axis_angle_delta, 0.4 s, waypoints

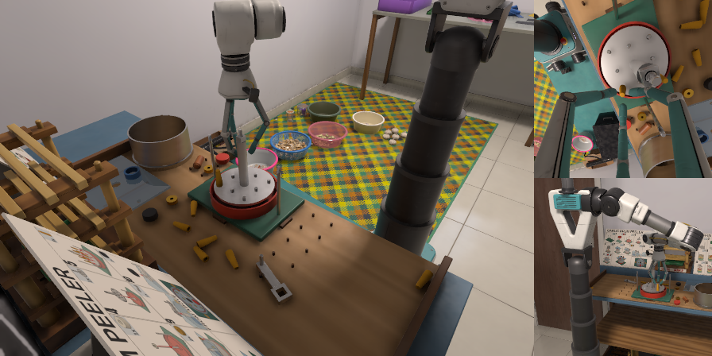R 379 -333 128, 0 1 -100, 63 -77 -1, 25, tips 0 -20 200, 16 9 199, -16 10 199. Base. Camera 866 172 567, -60 -53 -60, -65 76 -2

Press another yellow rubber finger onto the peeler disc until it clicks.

position: -0.1 -0.1 0.0; rotation: -0.91 0.20 -0.37 0.6; gripper: 1.9; thumb: 0.0 0.6 0.0; index: -0.4 -0.2 0.0; middle: 0.4 -0.2 0.0
base: 0.0 0.0 0.0
